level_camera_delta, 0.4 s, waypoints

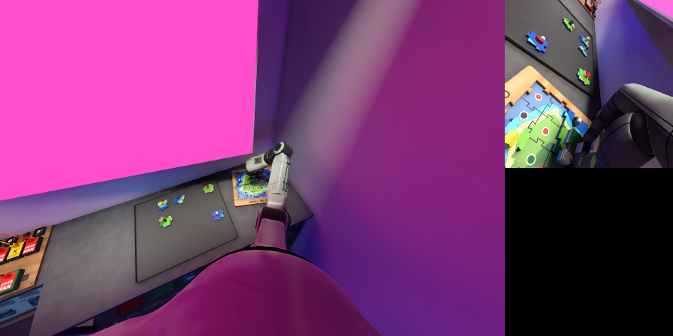R 6 775 609, -6 96 27, -100 -5 -3, 4, tips 20 39 148, 22 70 150, 8 54 76, -14 52 68. Base. Head 9 50. Camera 868, 0 76 65, 100 0 0

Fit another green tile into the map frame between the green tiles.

R518526514500495499496t501511497i501490497m500499500r500500500 B500500500
